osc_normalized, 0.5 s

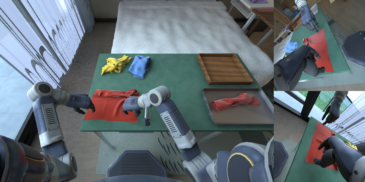R 331 29 847, 0 0 -100, 24 97 0, 21, tips 15 22 125, 15 71 126, 6 44 74, -10 41 66, -22 39 60. L 344 261 847, 0 -1 -100, -22 98 -1, 21, tips 15 -22 125, 15 -72 126, 7 -44 75, -10 -40 66, -21 -39 59. Base. Head 0 57. Camera 71 1 1452, 56 0 -83, 0 -100 0

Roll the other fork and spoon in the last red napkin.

[-0.051, 0.003, -0.068, -0.012, -0.003, 0.054, 0.56, 0.000, 0.000, 0.000, 0.000, 0.000, 0.000, 0.000, 0.000, 0.000, 0.000, 0.000, 0.000, 0.000, 0.000, 0.000, -0.043, 0.002, -0.068, 0.000, -0.001, -0.013, 0.56, 0.000, 0.000, 0.000, 0.000, 0.000, 0.000, 0.000, 0.000, 0.000, 0.000, 0.000, 0.000, 0.000, 0.000, 0.000, 0.000, 0.000, 0.000, 0.000, 0.000]
